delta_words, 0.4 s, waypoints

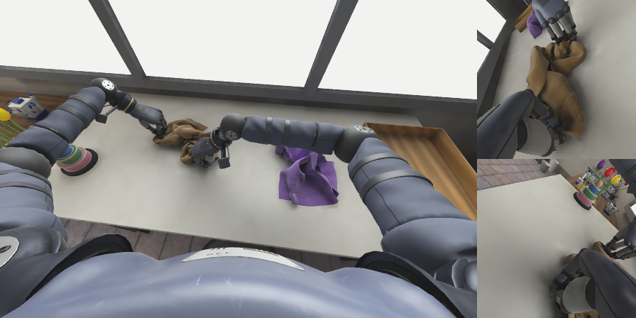R -120 518 295, 0 100 0, -100 0 4, 0, tips 10 44 123, 18 50 125, 4 57 124, -13 51 121, -27 52 109. L -335 518 449, 0 100 1, -100 0 4, 0, tips 14 -38 125, 22 -50 126, 5 -49 125, -12 -47 122, -27 -49 110. Base. Head 3 58. Camera 535, 0 85 53, 100 0 0

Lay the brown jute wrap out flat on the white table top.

R right 7 up 57 away 1 cw 2t508524488i502486494m500496498r500500500l500500500 L left 5 up 56 near 7 ccw 1 tipright 1 open 1t505469486i497516492m500509495r500500500l500500500
